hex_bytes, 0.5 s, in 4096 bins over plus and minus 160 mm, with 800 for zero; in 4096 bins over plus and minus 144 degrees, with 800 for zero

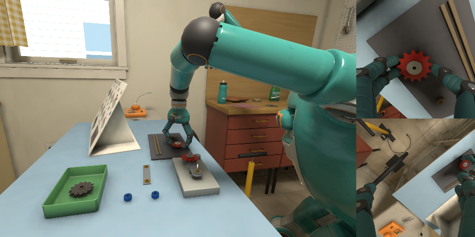R 167 -23 905, 0 100 0, -42 0 -91, 126, tips 0 -75 146, 12 74 147, -12 74 147. L 5 286 685, -1 100 1, -92 -1 39, 49, tips 0 33 145, 12 -34 146, -12 -33 146. Base. Camera 318, 1 26 97, 100 -3 0

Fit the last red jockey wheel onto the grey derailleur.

8008008008008008000008008008008008008008008008009EC67C4CD8047FE7BFBB0800800800800800800800800800800800800
